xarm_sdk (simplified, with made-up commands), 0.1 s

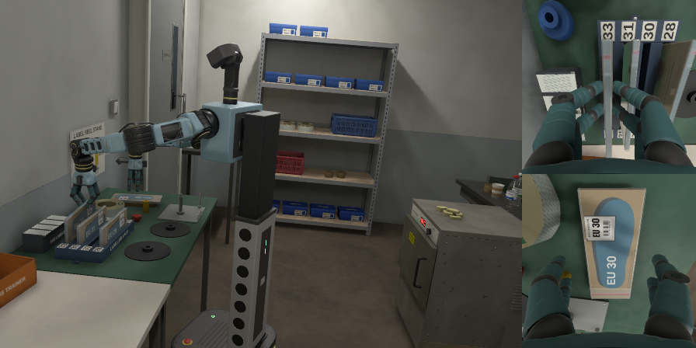R 529 18 916, 0 0 -100, 49 -87 0, 112, tips 19 -66 131, 19 66 131, -19 66 131, -19 -66 131. L 418 445 963, 3 -9 -100, -95 -32 0, 7, tips 19 10 131, 19 -13 131, -19 -13 131, -19 10 131. Base. Camera -783 1649 1533, 36 -90 -25, -92 -39 8
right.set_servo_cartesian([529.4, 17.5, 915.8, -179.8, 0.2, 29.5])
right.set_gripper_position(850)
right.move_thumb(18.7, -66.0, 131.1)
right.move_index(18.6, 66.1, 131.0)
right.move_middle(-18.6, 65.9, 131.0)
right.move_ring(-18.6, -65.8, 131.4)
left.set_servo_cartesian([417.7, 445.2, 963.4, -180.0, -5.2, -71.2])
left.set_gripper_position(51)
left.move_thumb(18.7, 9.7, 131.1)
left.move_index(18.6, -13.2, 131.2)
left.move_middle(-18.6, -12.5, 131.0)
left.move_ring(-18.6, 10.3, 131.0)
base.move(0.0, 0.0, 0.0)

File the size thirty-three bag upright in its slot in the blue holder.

right.set_servo_cartesian([529.4, 17.3, 915.8, -179.8, 0.2, 29.5])
right.move_thumb(18.7, -66.1, 131.0)
right.move_ring(-18.6, -64.9, 131.7)
left.set_servo_cartesian([418.1, 443.2, 950.4, -180.1, -1.7, -71.2])
left.set_gripper_position(0)
left.move_thumb(18.6, -1.1, 126.6)
left.move_index(18.6, 3.8, 123.6)
left.move_middle(-18.6, 4.2, 123.4)
left.move_ring(-18.6, -5.1, 123.4)
